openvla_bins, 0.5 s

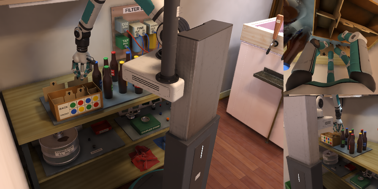R -350 -117 1523, -13 85 52, -99 -16 1, 21, tips 0 -18 147, 41 -13 147, 11 15 147, -11 15 147, -41 -13 147. Base. Camera 888, 1 -85 -52

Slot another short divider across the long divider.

112 118 150 126 193 156 33 128 128 128 128 128 128 128 128 128 128 128 128 128 128 128 128 128 128
